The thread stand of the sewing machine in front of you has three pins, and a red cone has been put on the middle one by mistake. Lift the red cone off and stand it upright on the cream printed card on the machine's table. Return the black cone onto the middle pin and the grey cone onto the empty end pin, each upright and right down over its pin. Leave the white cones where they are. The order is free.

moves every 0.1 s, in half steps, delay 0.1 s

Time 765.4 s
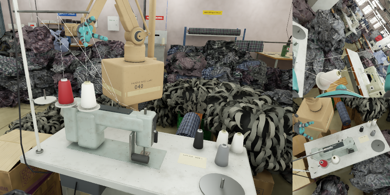C519 R430514545578507438443467425133t500420620i570540620m430540620e446437613

hold
R493510494501500506500t500504500i497498500m503498500
R479526483502498514500t500507500i494496500m506496500
R464544472501496523500t500510500i491495500m509495500
R452558464502496530500t500511499i491495499m509495499
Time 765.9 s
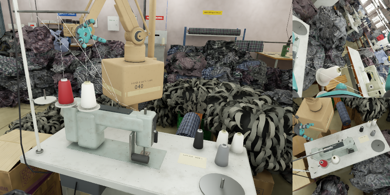C519 R428517542578512439446463424129t500425620i565537620m435537620e445438612

R447566458504496533500t500511499i491495499m509495499
R444568457504494535500t500503501i496498501m504498501
R444568457505492537500t500514500i483490500m517490500
R446570456503492538500t500502500i499499500m501499500
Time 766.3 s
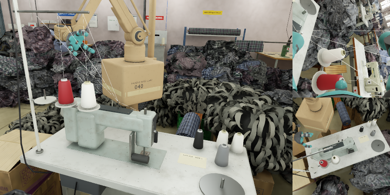C519 R417531534576531442460453421110t500435620i556532620m444532620e437444606

R447570453505490537500t500505500i494496500m506496500
R448568451505490537500t500497499i505503499m495503499
R449568443505490537500
R453568437505488537500
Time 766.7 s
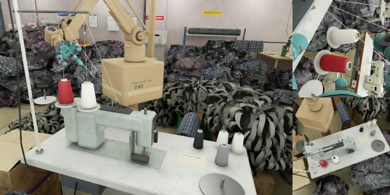C519 R405546524569551449479447418099t500439620i551530620m449530620e431451599

R464562431506488534500
R471554423505490531500t500499500
R482542429504492524500
R493530438503494518500
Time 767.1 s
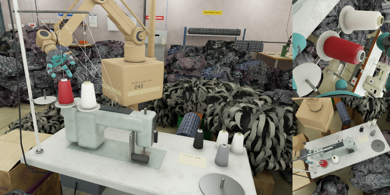C519 R398558509560568457498447415104t500438619i554531620m446531620e428460589

R500514459502498510500
hold
hold
hold
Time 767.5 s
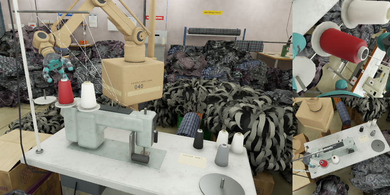C519 R398561502556572459503448414104t500438619i554531620m446531620e429464584

R505502496t500501500
R517508473501500502500t500504500i497498500m503498500
R531516452t500506500i496498500m504498500
R536528443t500506500i496498500m504498500
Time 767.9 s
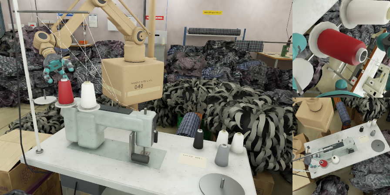C519 R400562499556572459503449414102t500440619i553531620m447531620e429464583

R532538449t500506500i496498500m504498500
R518544466t500505500i496498500m504498500
R505544482t500505500i496498500m504498500
R501528493t500505500i496498500m504498500
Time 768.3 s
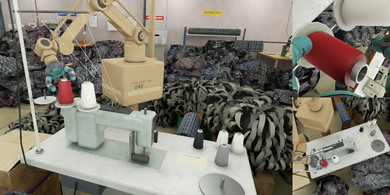C519 R405569490556572459503449414092t500446619i550529620m450529620e430471576

R501510497t500505500i496498500m504498500
Rt500505500i496498500m504498500
Rt500505500i496498500m504498500
Rt500505500i496498500m504498500
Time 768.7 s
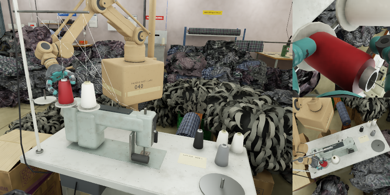C519 R405573489556572459503449414081t500452619i545526620m455526620e429473575

Rt500505500i496497500m504497500
Rt500505500i496497500m504497500
Rt500505500i496497500m504497500
Rt500499500i496497500m504497500
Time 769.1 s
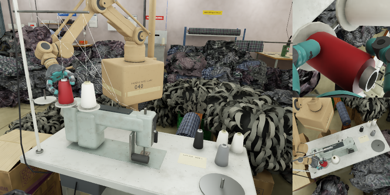C519 R405573489556572459503449414071t500457620i541524620m459524620e430473575

Rt500499500i496497500m504497500
Ri501500500m505497500
Rt500502499i498499499m502499499
Rt500505499i495497498m505497498
Rt500507498i491495497m508495497
Rt500507498i491495497m509495497
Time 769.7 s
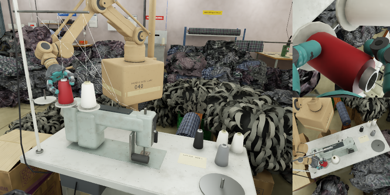C519 R405573489556572459503449414066t500459619i538522619m462522619e430473575

Ri492495498
hold
R500498500t500505499
R500486500
R500470500
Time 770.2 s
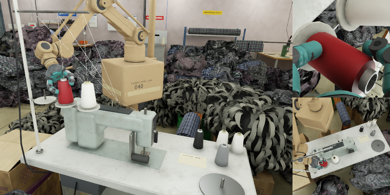C519 R405573489555572459503449414064t500460619i537521619m463522619e430473575

R501452502
R501440502i494497499
R501436502i494497499
R501442502i493497499
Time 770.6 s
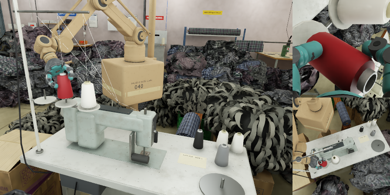C519 R405564489556572459503449414063t500460619i537521619m462522619e432468577

R503464501i493497498
hold
hold
hold
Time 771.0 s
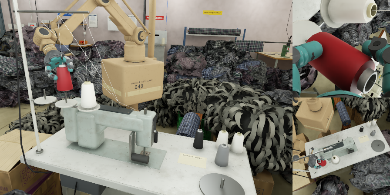C519 R405557489555572459503449414063t500460619i537521619m462522619e434464580

R484496524i494498499
R469494550503498503500i494498499
R457492577504496505500i493498499
R462490593504496505500i493498498m509494497
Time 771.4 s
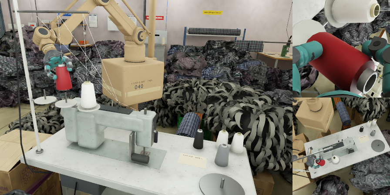C519 R402556494555573460504449414063t500460619i537521619m462522619e433463582

R492488602504498505500i493498498
R527486604503498503500i493498498m509494497
R563488595503500501500i493498499
R583490582i493498499
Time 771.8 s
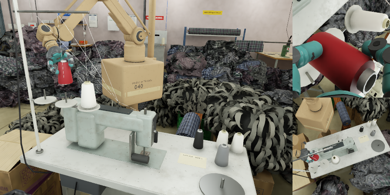C519 R399555511554575462507452413063t500460619i536521619m462522619e434454591

R596492565502504499500i493498499
R604492555502506499500i493498498m509494497
R611494541502510499500i493498498m509494497
R617496528500512500500i493498498m509494497
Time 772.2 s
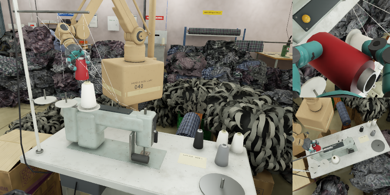C519 R418553528552576461504452412063t500460619i537521619m462522619e444443599

R617500513500516500500i493499498m509494497
R618502501500518500500i493499499m509494497
R617504489500520500500i493499499m509494497
R615504479500520500500i493499499m509494497
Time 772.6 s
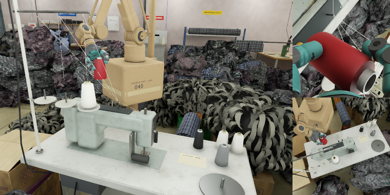C519 R442553531547576456494452412063t500460619i536521619m462522619e456437604

R614504470499522498500i493499499m509494497
R612506467499522498500i493499499m509494497
R611506465499522498500i493499499m509494497
R610506463500522500500i493499499m509494497
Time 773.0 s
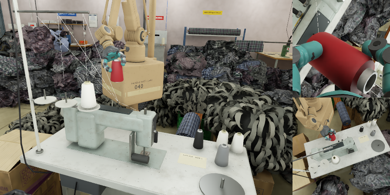C519 R466554526540576449481453414063t500460619i537521619m462522619e467434603

R612506462500524500500i493499499m509494497
R612508462499524498500i493499499m509494497
R612510462497522499500i493499499m510494497
R612512462497522499500i493499499
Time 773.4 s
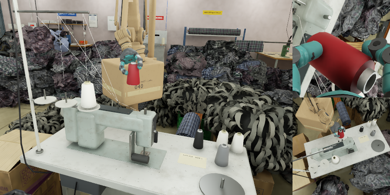C519 R488556518531576443467453418063t500460619i537521619m462522619e477435599

R612516462499522498500i493499499
R610522463499522498500i493499499m509494497
R609532464500522500500i493499499m509494497
R608538467500520500500i493500499m509494497
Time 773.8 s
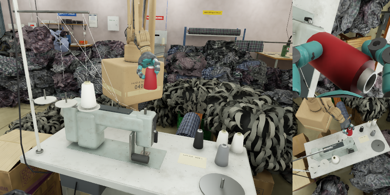C519 R511560511522576439454453425063t500460619i537521619m463522619e490438592

R604544468500518500500i493500498m509494497
R600550470499518498500i493500498m509494497
R597560471499518498500i493500499m509494497
R593566473500516500500i493500499m509494497
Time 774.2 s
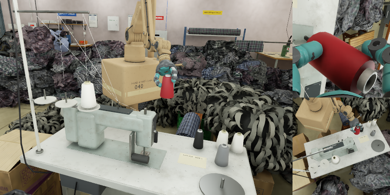C519 R533569504513576436444452432063t500460619i537521619m463522619e505447583

R587572475500514500500i493500499m509494497
R582576478500514500500i493500499m509494497
R575582481500512500500i493500499m509494497
R571586482500510500500i493500499m509494497
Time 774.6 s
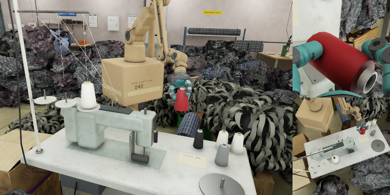C519 R551584499505576435437452439063t500460619i537521619m463522619e521463575

R565588485502510499500i493500499m509494497
R558584488502508499500i493500499m509493497
R546570491500506500500i493500499m509493497
R533554495500504500500i493500499m509493497
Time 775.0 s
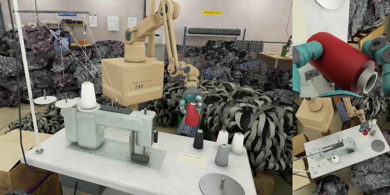C519 R565603495501576435432453444063t500460619i537521619m463522619e533481570

R516530497i493500499m509493497
Ri493500499m509493497
Ri493501499m509493497
Ri493501499m509493497
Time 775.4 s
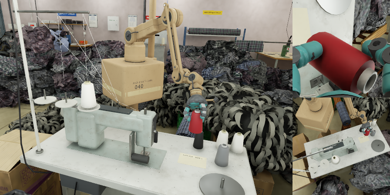C519 R569610494499576435431452445063t500460619i537521619m463522619e537489569

Ri493501499m509493497
Ri493501499m509493497
R500502500i493501498m509493497
R500510500i493501498m509493497e500512500
R500524500i493501499m509493497e501526502
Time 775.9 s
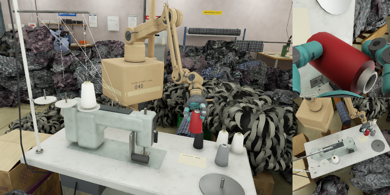C519 R569611494500576435431453445063t500460619i537521619m463522619e537489569

R501538502i493501499m509493497e501540502
R501548502i493501499m509493497e500550500
R498558501i493501499m509493497e503558497
R498556501i493501499m509493497e501556497
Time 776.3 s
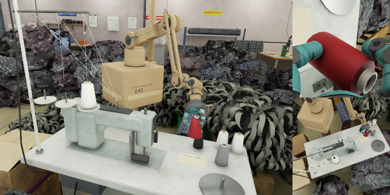C519 R569620494500576435431453445063t500460619i537521619m463522619e537497569

R500552500i493501499m509493497e502552499
R501544502i493501499m509493497e500546500
R498544501i493501499m509493497e500546500
R498546501i493501499m509493497e500546500
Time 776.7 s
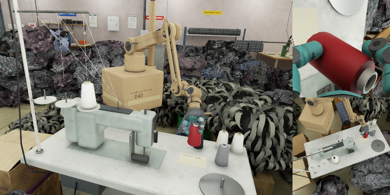C519 R569631494500576435431453445063t500460619i537521619m463522619e537508568

R500540500i493501499m509493497e501542502
R501538502i493501499m509493497e501540502
R499542503i493501499m509493497e500544500
R498542501i493501499m509493497e500544500
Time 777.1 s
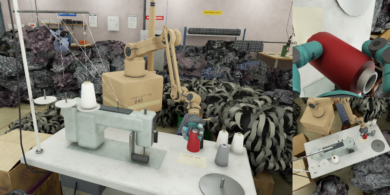C519 R569640494500576435431453445063t500460619i537521619m463522619e537517568

R500532500i493501499m509493497e497536503
R500518500i493501499m509493497
Ri493501499m509493497
Ri493501499m509493497
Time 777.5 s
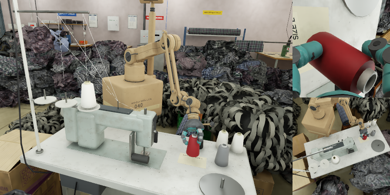C519 R569646494500576435431453445063t500460619i537521619m463522619e536524569

Ri493501499m509493497
Ri493501499m509493497
Ri493501499m509493497
R498506501i493501499m509493497
R498518501i493501499m509493497
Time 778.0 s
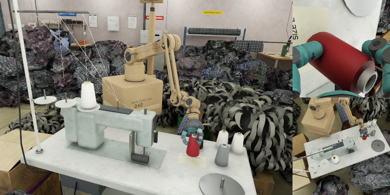C519 R569646494500576435431453445063t500460619i537521619m463522619e537524569

R501532502i493501499m509493497
R501538502i493501499m509493497
R501538502i493501499m509493497
R498530501i493501499m509493497
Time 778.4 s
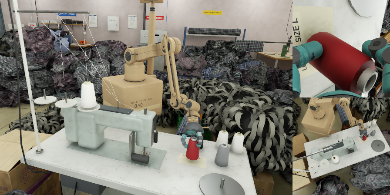C519 R569651494500576435431452445063t500460619i537521619m463522619e538530567

R499518503i493501499m509493497
R499508503i493501499m509493497
Ri493501499m508494498
Ri493501499m508494497
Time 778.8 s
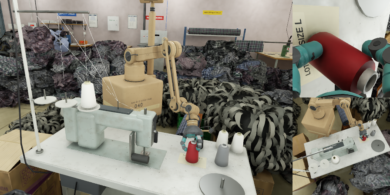C519 R569656495500576435431452445063t500461619i537521619m463522619e538534567

Ri493501499m508494498
Rt500502499i496500499m505496498
R500500500t500501500i499500500m501500500
Rt500499500i501500500m499500500
hold
R498492501t500498500i501501500m499500500
R499478503
R501458506t500495500i504502500m496502500
R500436511t500491500i507504500m493504500
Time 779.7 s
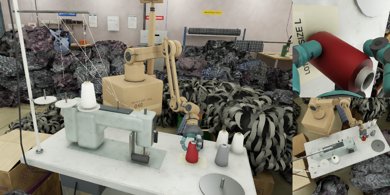C519 R569654495499576435431453445067t500459619i539522619m461522619e538532567

R501424513500494500500t500488500i510506500m491505500
R500426511500482500500t500487500i511506500m490506500
R501438508497474499500t500489500
R502454506497470499500
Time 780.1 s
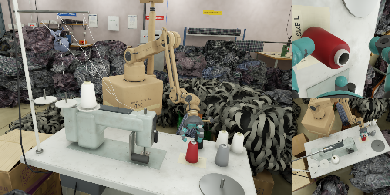C519 R570640497503576435434453441086t500447619i547527619m454527620e535519571

R504468505498468501500
R505476502498464501500
R504478500499462498500
R504482500499460498500
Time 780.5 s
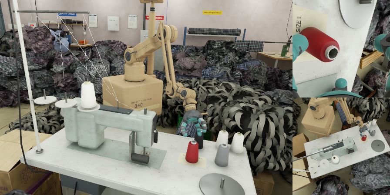C519 R571632498518575437450452428098t500441619i551530619m449529620e531511571

R504484500497460499500
R504488500497460499500
R504490500500460500500
R504492500500460500500
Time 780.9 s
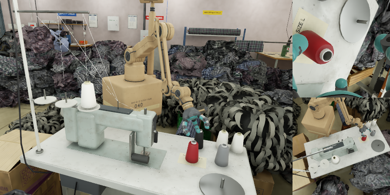C519 R572629498535574443471451418098t500440619i551530619m449529620e525508569

R506494499499460498500
R506494499499462498500
R504496500499460498500
R503496503499460498500
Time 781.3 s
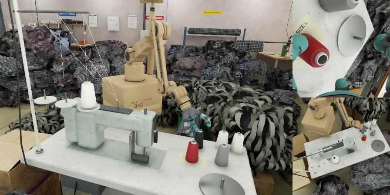C519 R573628498550574455495450413098t500440619i551530619m449529620e521508567

R504496505499460498500
R505498507500462500500
R506498508499460498500
R505498511499460498500
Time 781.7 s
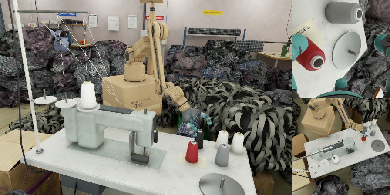C519 R574627499560574470519450416098t500440619i551530619m449529620e517508564

R504500514499460498500
R504502520501460497500
R504504524501462497500
R504506529500462500500
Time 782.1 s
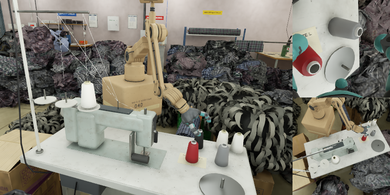C519 R575627502568573488541449425098t500440619i551530619m449529620e514511562

R504508533500460500500
R505510541501460497500
R504512550501462497500
R502516560501464497500
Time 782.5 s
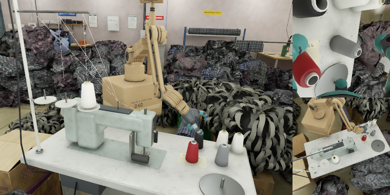C519 R576629509569572507560448439098t500440619i551530619m449529620e514513560

R502518565501466497500
R501518558502472499500
R499514544502482499500
R500506524500490500500
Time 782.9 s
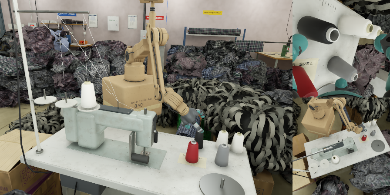C519 R577632521567571523572447454098t500440619i551530619m449529620e516516560

R500502509500496500500
hold
hold
R519526505t500504500i497498500m503498500
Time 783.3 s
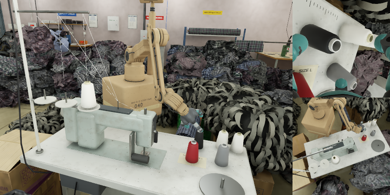C519 R576634524566571526573447457098t500440619i551530619m449529620e517516560

R536556513t500506500i495497500m504497500
R536580513
R519586509t500505500i495497500m504497500
R506574504t500505500i495497500m504497500
